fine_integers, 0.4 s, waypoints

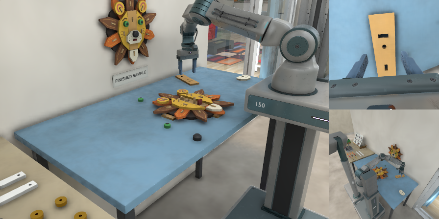R -146 -606 874, 0 1 -100, 90 -43 0, 71. Base. Camera 1110 276 1302, -71 -59 -39, -64 77 -1
-14647,-60639,87378,-26467,-16788,-62,7114,0,0,0

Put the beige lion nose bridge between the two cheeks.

-14722,-60915,83663,-26529,-16782,17,7114,7,-1,1
